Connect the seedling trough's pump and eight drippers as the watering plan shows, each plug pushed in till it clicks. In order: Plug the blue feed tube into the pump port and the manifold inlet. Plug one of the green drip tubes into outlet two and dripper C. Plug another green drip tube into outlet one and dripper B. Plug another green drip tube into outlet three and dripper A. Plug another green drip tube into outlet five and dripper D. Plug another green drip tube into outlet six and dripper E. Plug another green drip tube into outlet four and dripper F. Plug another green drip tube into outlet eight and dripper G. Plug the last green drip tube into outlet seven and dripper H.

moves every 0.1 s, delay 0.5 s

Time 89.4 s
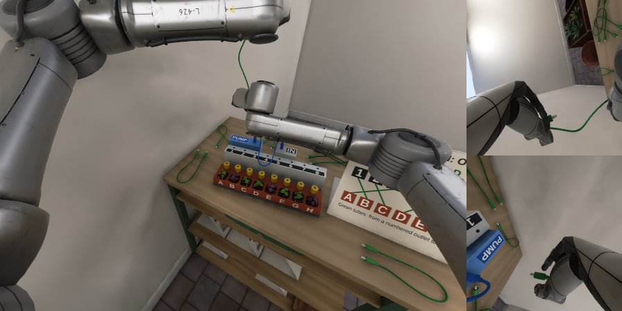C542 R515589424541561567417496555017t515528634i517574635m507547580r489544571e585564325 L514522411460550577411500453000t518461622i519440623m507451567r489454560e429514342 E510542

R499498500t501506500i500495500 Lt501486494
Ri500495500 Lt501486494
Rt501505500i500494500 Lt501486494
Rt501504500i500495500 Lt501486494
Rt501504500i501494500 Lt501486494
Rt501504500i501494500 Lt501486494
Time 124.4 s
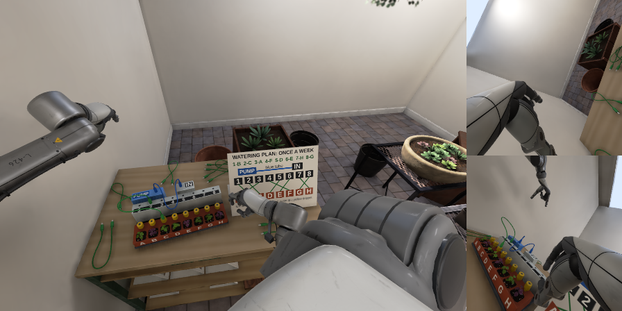C542 R502660359452583527439446557011t517531622i518569623m507547580r489543571e606620274 L388594392459587529475520405073t509510633i516388634m507453580r489457571e385559267 E454542

R534521493484510502500
R533521494484510503500
R532521494484511502500
R530521494485511502500
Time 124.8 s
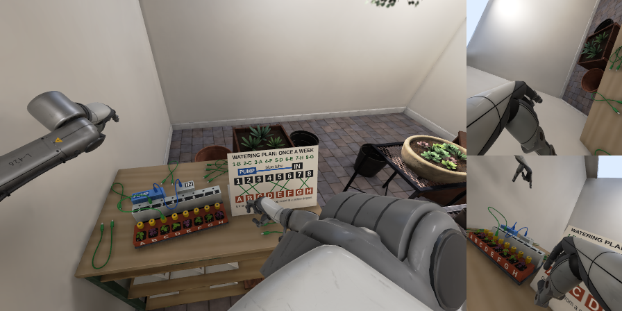C542 R518671356451586515451459577012t516531622i518571623m507547580r489543572e611614266 L388594392459587529475520405073t509510633i516388634m507453580r489457571e385559267 E454542

R526520494486510502500
R519519496488508502500
R512517498490507501500
R505510499
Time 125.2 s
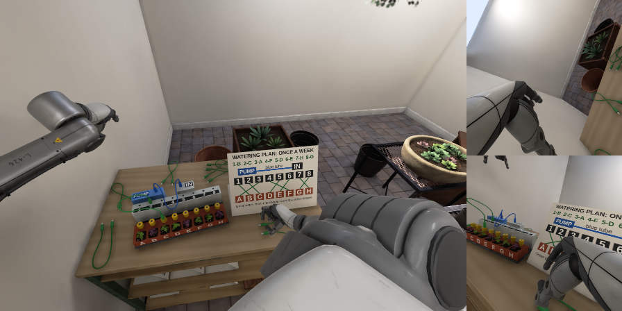C542 R532680353449586503465476591012t516531622i518571623m507547580r489543572e615609265 L388594392459587529475520405073t509510633i516388634m507453580r489457571e385559267 E454542

hold
R500500498500500500500
R500499498
hold
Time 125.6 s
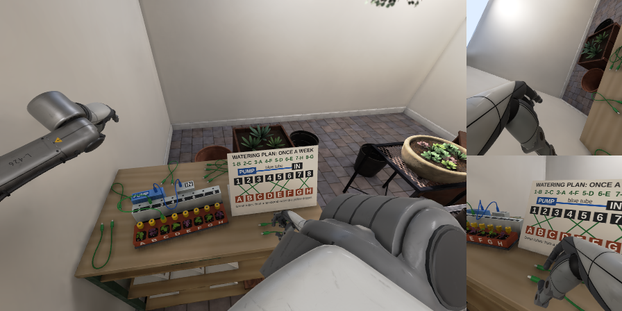C542 R542689351446584493479495598012t516531622i518571623m507547580r489543572e618605266 L388594392459587529476520405073t509510633i516388634m507453580r489457571e384559267 E454542

R499499499
R493502501
R486505502
R482509503
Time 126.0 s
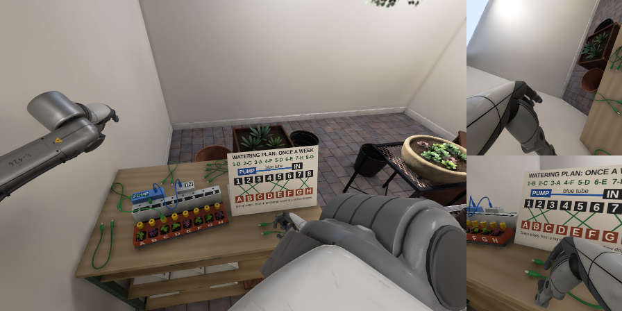C542 R544692351445583491483500598012t516531622i518571623m507547580r489543572e617606267 L388594392459587529476520405073t509510633i516388634m507453580r489457571e384559267 E454542

R483512503500499500500
R487515502
R493516501
R497513500
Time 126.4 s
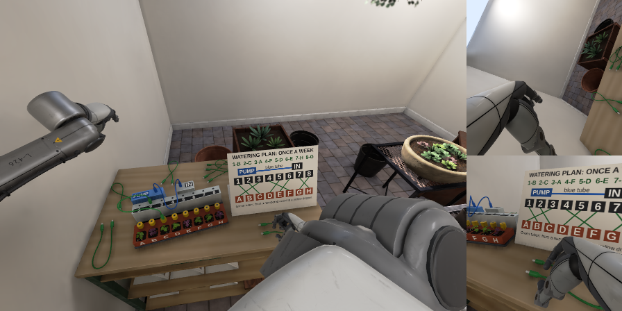C542 R542692351445583491483500598012t516531622i518571623m507547580r489543572e616607267 L388594392459587529476520405073t509510633i516388634m507453580r489457571e384559267 E454542

R499509499
R500505498
hold
R500501499500499499500
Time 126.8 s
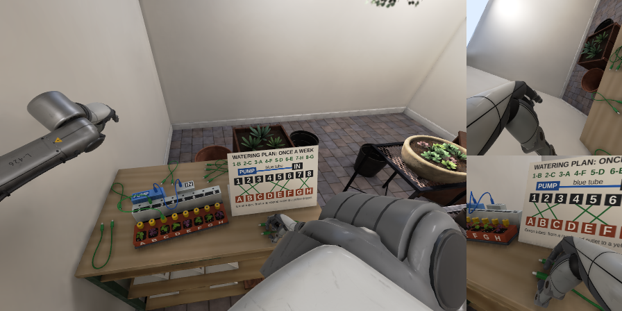C542 R536698352445583490482500598012t516531622i518571623m507547580r489543572e612613269 L388594392459587529476520405073t509510633i516388634m507453580r489457571e385559267 E454542

hold
hold
hold
Ri500500501
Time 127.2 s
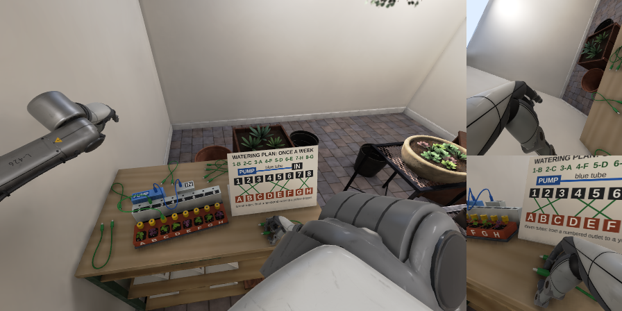C542 R535701353445583490482500598011t517531622i518571623m507547580r489543572e610616270 L388594392459586529476520405073t509510633i516388634m507453580r489457571e384559267 E454542

Rt500502501i500498501
Rt501504501i501496501
R501500499i501495500
Rt501505500i501495500
Rt501505500i500495500
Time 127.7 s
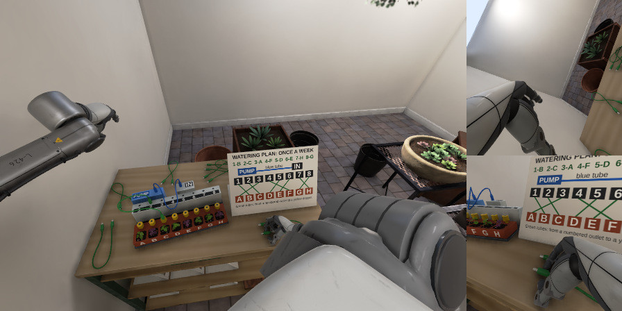C542 R535701353445583489481500598012t517531622i518571623m507547580r489543572e610616271 L388594392459587529475520405073t509510633i516388634m507453580r489457571e385559268 E454542

Rt501505500i500495500
R500500498t501504500i500495500
Rt500508497i501492496m500500499r500500499
Rt502519492i504482489m500500497r500500497
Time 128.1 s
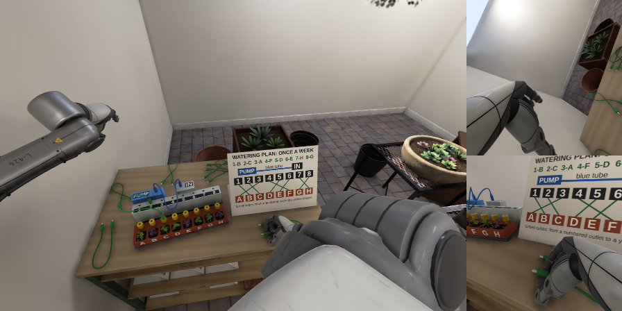C542 R535701353445583489481500598007t517534622i519567624m507547580r489543572e610616271 L388594392459587529476520405073t509510633i516388634m507453580r489457571e385559268 E454542

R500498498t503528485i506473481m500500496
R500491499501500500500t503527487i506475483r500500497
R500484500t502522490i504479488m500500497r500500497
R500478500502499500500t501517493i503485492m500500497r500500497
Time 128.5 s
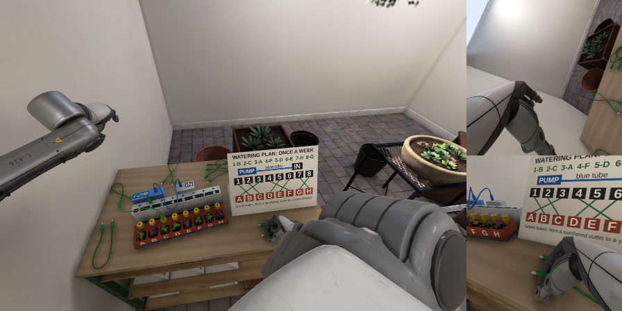C542 R535701353445583489481500598001t518538623i519563624m507547580r489543572e610615271 L388594392459587529476520405073t509510633i516388634m507453580r489457571e385559267 E454542

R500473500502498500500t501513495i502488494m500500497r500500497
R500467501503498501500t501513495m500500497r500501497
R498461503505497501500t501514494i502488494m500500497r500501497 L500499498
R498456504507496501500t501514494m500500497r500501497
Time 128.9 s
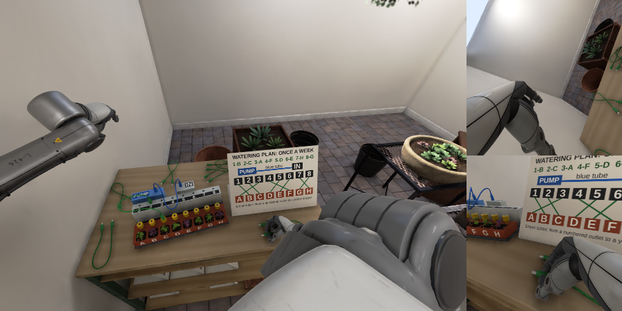C542 R535700352445583490481500598000t518540622i519561622m507547577r489544569e610615270 L388594392459587529476520405073t509510633i516388634m507453580r489457571e385559267 E454542

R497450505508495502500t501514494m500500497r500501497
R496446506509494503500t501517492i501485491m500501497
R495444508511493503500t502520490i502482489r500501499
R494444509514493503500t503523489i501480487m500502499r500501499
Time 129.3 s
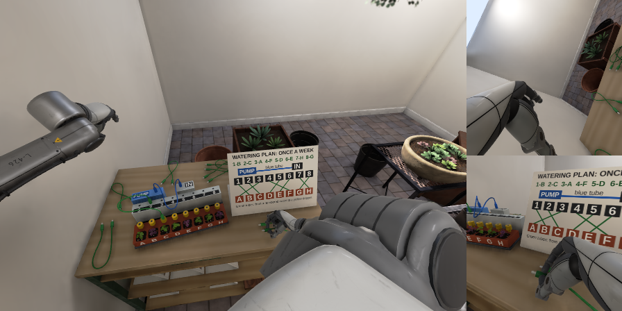C542 R535690353445583491479497598000t518539622i519561623m507547573r489544565e614611269 L388594392459587529476520405073t509510633i516388634m507453580r489457571e384559267 E454542

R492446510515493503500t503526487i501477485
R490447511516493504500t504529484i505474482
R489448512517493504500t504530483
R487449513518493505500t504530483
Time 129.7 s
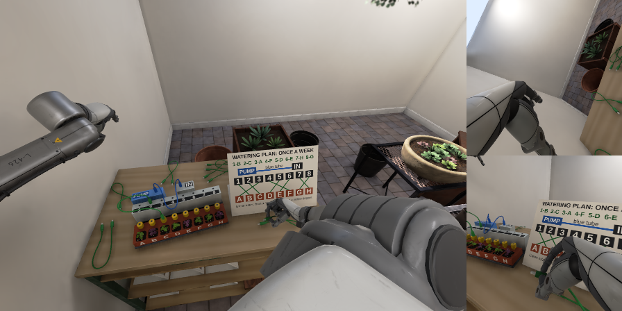C542 R534670356444583496473486595000t518540622i523560623m507547569r489545561e620602269 L388594392459587529476520405073t509510633i516388634m507453580r489457571e384559267 E454542

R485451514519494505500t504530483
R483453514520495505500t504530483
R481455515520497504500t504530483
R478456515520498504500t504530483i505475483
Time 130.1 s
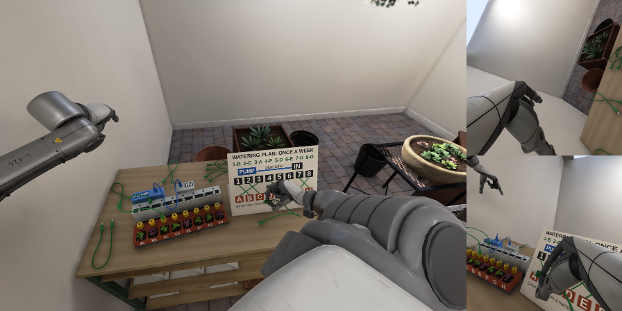C542 R531648361441581507464466587000t518539623i519561623m507549568r489546560e625594271 L388594392459587529476520405073t509510633i516388634m507453580r489457571e384559267 E454542

R475458514520499505500t504530483
R473459514520500505500t504529484i505476484
R470460514520502504500t504529484
R467462514519503503500t504529483
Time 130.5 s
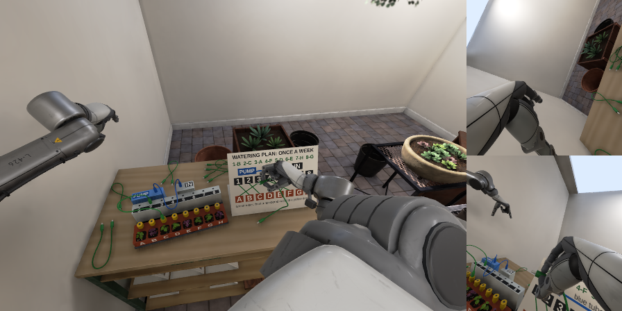C542 R524627368436573522460443572000t518539623i520561623m507549568r489546560e625595274 L388594392459587529476520405073t509510633i516388634m507453580r489457571e384559267 E454542

R464463514518505502500t504529483
R461464514518506501500t504529483
R458466513517507500500t504529483
R455468511515509499500t503525486i504479487m500500499r500501500e435538534
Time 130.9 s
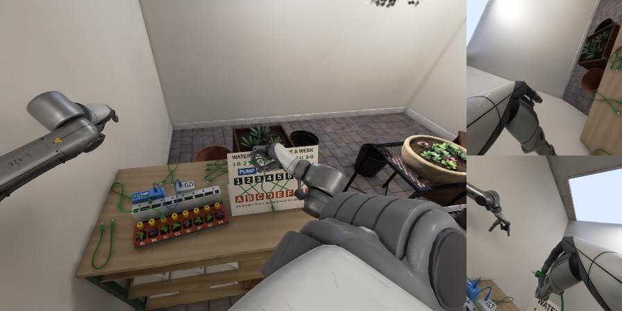C542 R514610375431561540462423552000t518539623i519561623m507549568r489546560e617607278 L388594392459587529476520405073t509510633i516388634m507453580r489457571e384559267 E454542

R453470510513510498500t502520490i503484491m500500498r500501499
R451472509512511496500t503521490m500500499
R450474508510511494500t502517492i501486492
R449477506508512492500t502514493i499487492
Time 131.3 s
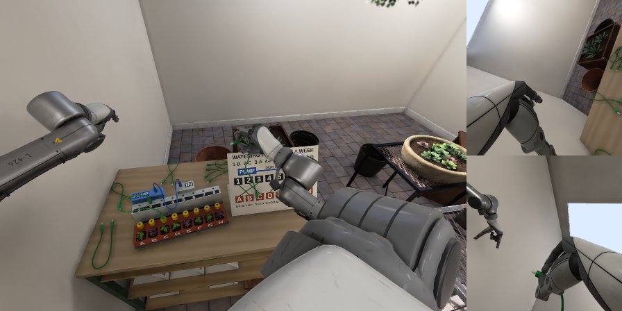C542 R500594382433546558467411533000t518539623i519561623m507549568r489546560e599626288 L388594392459587529476520405073t509510633i516388634m507453580r489457571e384559267 E454542

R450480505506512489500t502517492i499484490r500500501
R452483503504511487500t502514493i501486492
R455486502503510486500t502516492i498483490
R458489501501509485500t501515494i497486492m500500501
